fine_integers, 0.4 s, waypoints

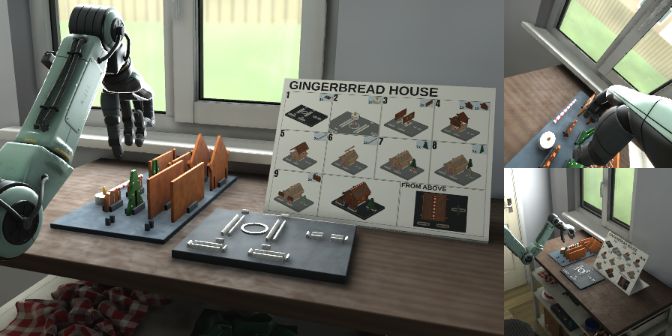R 654 11 138, 7 0 -100, 99 14 7, 59, tips 20 15 149, 30 92 150, 8 93 150, -13 48 80. Base. Camera -195 -501 351, 93 27 -26, 28 -96 2
65427,1053,13806,20227,23323,723,5917,1971,1454,14874,3029,9216,15014,795,9346,14990,-1313,4809,7984,0,0,0

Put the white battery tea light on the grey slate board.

63240,5480,8499,19899,23772,699,5281,1979,2025,14856,3055,9095,15014,794,9137,14988,-1413,4809,7984,19,0,3
